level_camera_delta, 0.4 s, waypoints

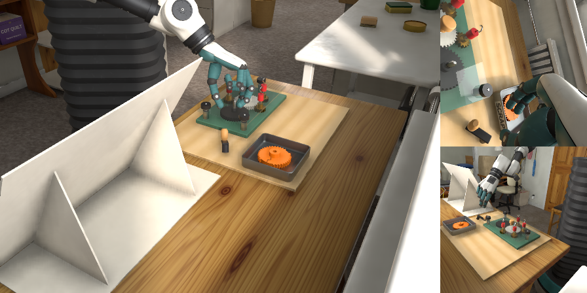R 25 437 834, 5 93 -37, 99 0 14, 29, tips 15 25 124, 24 69 125, 7 69 125, -10 40 66, -21 39 59. Base. Camera 550, 0 56 83, 100 -1 0

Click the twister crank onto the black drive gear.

R486545478494503499499t500500500m500500500r500500500l501500500 B500500500
